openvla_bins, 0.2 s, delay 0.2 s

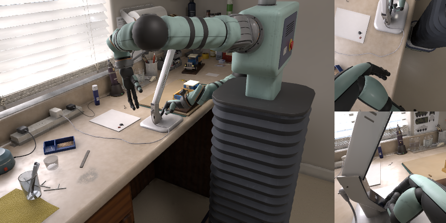R -26 18 1299, -68 73 -10, -45 -31 84, 0, tips 18 37 67, 14 40 105, 5 36 63. L -101 -44 986, 41 81 -41, 24 -53 -81, 81, tips 13 10 103, 18 -89 104, 3 -90 105. Base. Camera 612, -4 -90 -43

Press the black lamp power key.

130 124 130 128 128 128 0 128 128 128 128 128 128 128 128 128 128 128 128 128 128 128 255 128 128 128 128 128 128 128 128 128 128 128 128
